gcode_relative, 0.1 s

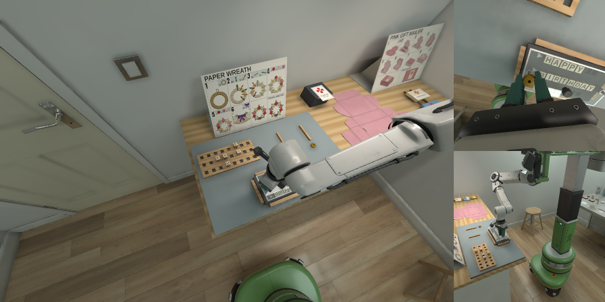R 611 -31 106, 0 0 -100, 46 -89 0, 24. Base. Head -20 61. Camera 504 172 670, 46 -17 -87, -34 -94 0

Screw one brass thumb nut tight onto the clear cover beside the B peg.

G91 G1 X-0.3 Y0.1 Z-5.4 A0.0 B0.0 C0.0 S9.9
